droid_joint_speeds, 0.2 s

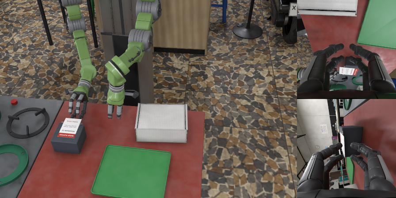R joints -30 -19 3 89 -89 -29 -69, 517 -68 75, 97 8 -21, -21 -2 -98, 19, tips 18 -18 147, 18 18 147, -18 18 147, -18 -18 147. L joints -2 6 45 58 134 141 -40, 552 148 155, 0 -14 -99, 98 17 -3, 13, tips 18 14 147, 18 -14 146, -18 -14 147, -18 14 146. Torso joints 845. Base. Camera 1512 566 1179, -71 -20 -68, -23 97 -4

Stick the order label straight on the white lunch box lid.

[0.18, 0.24, -0.01, -0.19, -0.14, 0.26, -0.02, 0.89, 0.000, -0.005, 0.001, 0.000, 0.012, 0.004, 0.000, 0.011, 0.004, 0.000, -0.011, 0.004, 0.00, 0.00, 0.00, 0.00, 0.00, 0.00, 0.00, 0.90, 0.000, 0.000, 0.000, 0.000, 0.000, 0.000, 0.000, 0.000, 0.000, 0.000, 0.000, 0.000, 0.000, 0.000, 0.000, 0.00]
